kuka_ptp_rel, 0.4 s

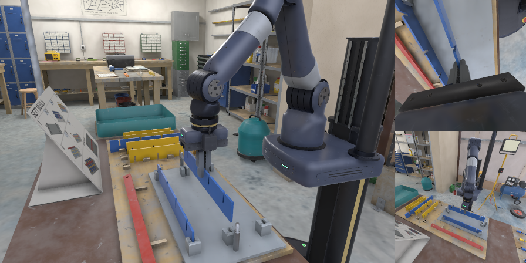R joints -21 38 92 0 50 -74, 474 156 110, 0 0 -100, -100 -7 0, 4. Torso joints 531. Base. Camera 664 752 434, -26 -91 -32, -96 28 1

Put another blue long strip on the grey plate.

PTP_REL {A1 -0.18, A2 1.40, A3 0.15, A4 -0.48, A5 -1.45, A6 0.37}
GRIP(0.2)
